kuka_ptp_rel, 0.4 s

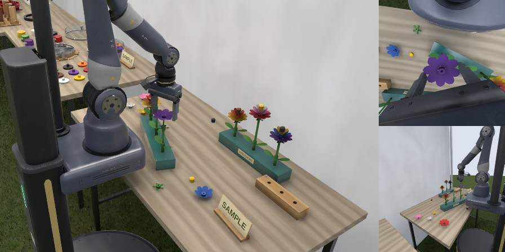R joints 2 4 130 0 46 -27, 280 -8 213, 1 1 -100, -41 91 0, 79. Torso joints 550. Base. Camera -359 -1013 876, 52 69 -51, 82 -57 6

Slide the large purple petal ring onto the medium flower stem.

PTP_REL {A1 -0.15, A2 4.84, A3 1.78, A4 0.06, A5 -6.62, A6 0.07}
GRIP(76.4)
